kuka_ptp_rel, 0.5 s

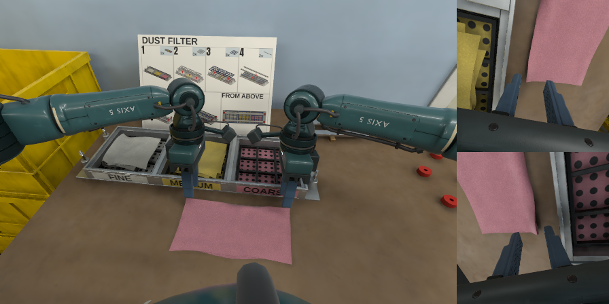R joints 85 28 -92 93 -81 91 -24, 420 -91 55, -26 1 -97, 97 -1 -26, 32. L joints 83 33 -89 95 -83 94 -29, 423 125 55, -26 0 -97, -97 3 26, 32. Torso joints 272. Base. Head 6 43. Camera 112 8 465, 73 7 -68, 10 -100 0

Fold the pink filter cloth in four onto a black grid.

R: PTP_REL {A1 0.34, A2 0.11, A3 0.22, A4 0.23, A5 -0.01, A6 0.12, A7 0.09}
L: PTP_REL {A1 0.34, A2 0.00, A3 0.12, A4 0.20, A5 0.01, A6 0.28, A7 0.22}
